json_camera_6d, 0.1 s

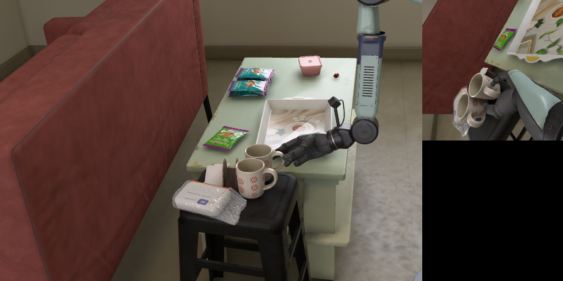R 204 45 1636, -84 48 -25, -32 -8 94, 68, tips 19 21 125, 21 84 125, 4 124 122, -12 50 119, -19 39 93. Camera 1409, -9 -87 -48
{"arm": {"position": [0.204, 0.045, 1.636], "rotation": [-0.437, -0.872, -0.222, -0.325, -0.077, 0.943], "gripper": 0.068, "thumb": [0.019, 0.021, 0.125], "index": [0.021, 0.084, 0.125], "middle": [0.004, 0.124, 0.122], "ring": [-0.012, 0.050, 0.119], "little": [-0.019, 0.039, 0.093]}}

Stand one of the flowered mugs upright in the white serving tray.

{"arm": {"position": [0.204, 0.045, 1.636], "rotation": [-0.437, -0.871, -0.222, -0.325, -0.078, 0.943], "gripper": 0.048, "thumb": [0.020, 0.043, 0.123], "index": [0.022, 0.075, 0.126], "middle": [0.004, 0.124, 0.122], "ring": [-0.012, 0.050, 0.119], "little": [-0.020, 0.039, 0.094]}}
